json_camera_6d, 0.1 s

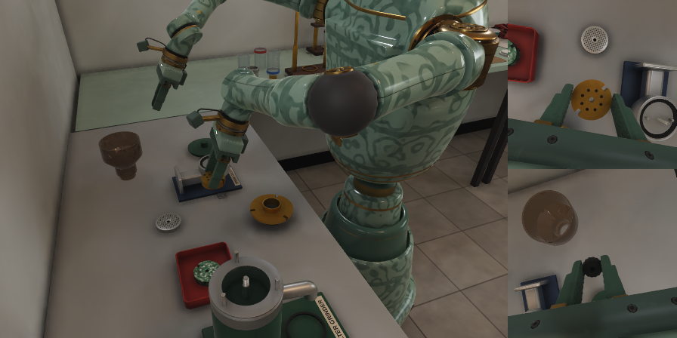R -270 -183 1040, -44 82 37, -30 -53 79, 24. L -94 14 845, -35 82 45, -22 -54 81, 53. Base. Camera 604, -1 -83 -56
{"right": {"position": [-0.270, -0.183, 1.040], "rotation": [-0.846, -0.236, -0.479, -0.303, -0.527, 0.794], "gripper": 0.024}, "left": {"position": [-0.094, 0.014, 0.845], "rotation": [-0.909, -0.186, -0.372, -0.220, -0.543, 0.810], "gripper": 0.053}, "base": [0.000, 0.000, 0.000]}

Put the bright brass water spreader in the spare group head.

{"right": {"position": [-0.270, -0.183, 1.040], "rotation": [-0.846, -0.236, -0.479, -0.303, -0.527, 0.794], "gripper": 0.019}, "left": {"position": [-0.097, -0.008, 0.858], "rotation": [-0.931, -0.271, -0.246, -0.056, -0.558, 0.828], "gripper": 0.047}, "base": [0.000, 0.000, 0.000]}
